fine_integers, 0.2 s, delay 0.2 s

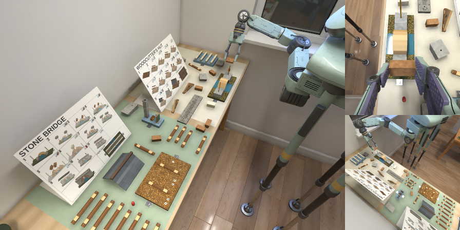R 670 -141 156, -16 49 -86, 95 30 0, 47. Base. Camera 102 983 887, 48 -50 -72, -72 -69 0
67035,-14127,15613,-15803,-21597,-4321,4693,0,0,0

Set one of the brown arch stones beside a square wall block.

65171,-10785,8820,-15588,-20867,-4867,3852,4,0,-1
